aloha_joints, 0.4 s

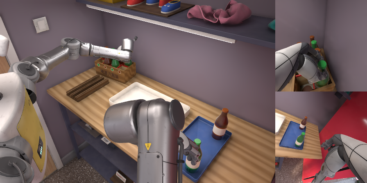R joints 55 77 -15 126 -102 100 -126, 482 -277 1215, 0 0 -100, 100 0 0, 104, tips 9 -10 133, 25 112 135, 7 113 135, -11 113 131. L joints 53 71 -65 73 40 -87 158, 681 733 1027, 47 35 -81, 58 -82 -1, 23, tips 15 -30 134, 26 -68 135, 7 -72 135, -11 -46 60. Torso joints 773. Base. Camera 302 -557 1694, 26 76 -60, 94 -34 -2
[0.929, 1.248, -1.135, 1.266, 0.692, -1.514, 2.753, 0.23, 0.015, -0.030, 0.134, 0.026, -0.068, 0.135, 0.007, -0.072, 0.135, -0.011, -0.046, 0.060, 0.952, 1.352, -0.264, 2.197, -1.772, 1.738, -2.207, 1.00, 0.009, -0.010, 0.133, 0.025, 0.112, 0.135, 0.007, 0.113, 0.135, -0.011, 0.113, 0.131, 0.773, 0.000, 0.000, 0.000]

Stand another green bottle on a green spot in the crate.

[0.928, 1.247, -1.135, 1.267, 0.693, -1.514, 2.753, 0.39, 0.014, -0.021, 0.134, 0.027, -0.081, 0.136, 0.007, -0.081, 0.135, -0.011, -0.045, 0.066, 0.953, 1.352, -0.264, 2.197, -1.771, 1.739, -2.206, 1.00, 0.009, -0.010, 0.133, 0.025, 0.112, 0.135, 0.007, 0.113, 0.135, -0.011, 0.113, 0.131, 0.773, 0.000, 0.000, 0.000]
